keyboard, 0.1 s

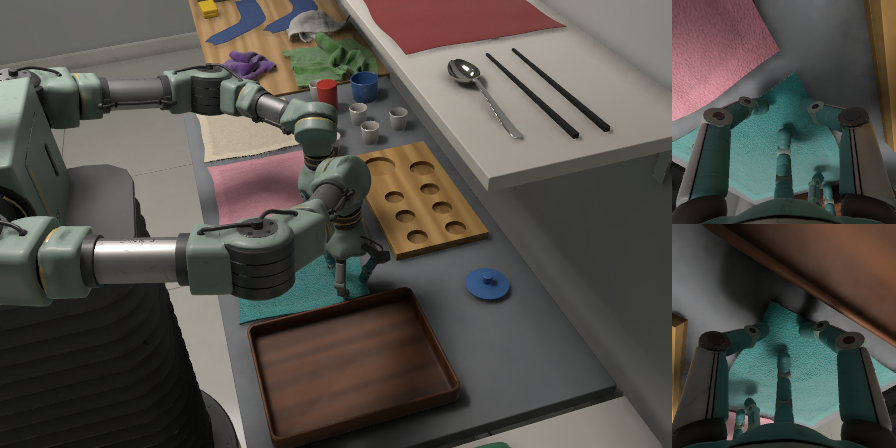R -30 875 860, -1 100 0, -97 -1 -26, 40, tips 0 -28 147, 24 14 147, -24 14 147. L -77 873 1036, 0 100 0, 97 0 26, 40, tips 0 28 147, 24 -14 146, -24 -14 146. Base. Camera 899, -4 65 76, 100 6 0

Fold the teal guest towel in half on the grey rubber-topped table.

R> d1 f1 L> f1 x1
